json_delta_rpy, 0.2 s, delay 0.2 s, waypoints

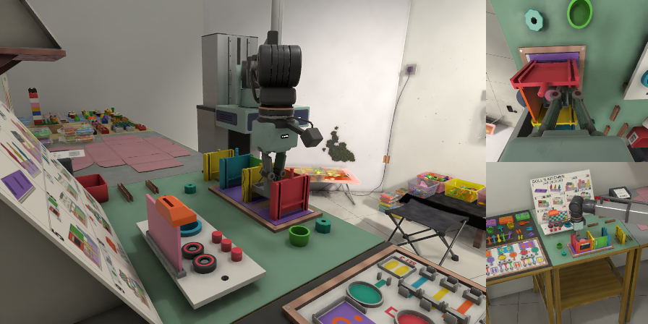R 659 -417 59, 0 0 -100, 1 -100 0, 2. Camera 1064 -766 269, -79 54 -28, 56 83 1

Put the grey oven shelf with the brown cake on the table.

{"arm": {"position": {"x": -0.9, "y": 0.7, "z": 11.6}, "rotation": {"roll": 0.0, "pitch": -0.1, "yaw": 0.0}, "grip": 0.00}}
